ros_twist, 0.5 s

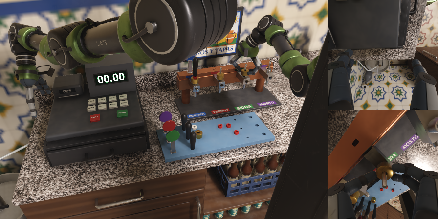R 681 -236 1080, 0 0 -100, -61 -79 0, 28, tips 0 -21 128, 12 25 131, -12 22 131. L 580 628 1149, 0 0 -100, -99 12 0, 126, tips 0 75 145, 12 -74 147, -12 -74 147. Base. Camera -289 327 1687, 79 -15 -60, -21 -98 -4

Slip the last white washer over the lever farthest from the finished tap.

right_twist: {linear: {x: -0.059, y: 0.080, z: 0.036}, angular: {x: 0.11, y: -0.19, z: 0.07}}
right_gripper: {position: 0.027}
right_thumb: {thumb_x: 0.000, thumb_y: -0.001, thumb_z: 0.001}
right_index: {index_x: 0.000, index_y: -0.007, index_z: 0.001}
right_middle: {middle_x: 0.000, middle_y: -0.003, middle_z: 0.000}
left_twist: {linear: {x: 0.000, y: 0.000, z: 0.000}, angular: {x: 0.00, y: 0.00, z: 0.00}}
left_gripper: {position: 0.126}
left_thumb: {thumb_x: 0.000, thumb_y: 0.000, thumb_z: 0.000}
left_index: {index_x: 0.000, index_y: 0.000, index_z: 0.000}
left_middle: {middle_x: 0.000, middle_y: 0.000, middle_z: 0.000}
cmd_vel: {linear: {x: 0.000, y: 0.000}, angular: {z: 0.000}}
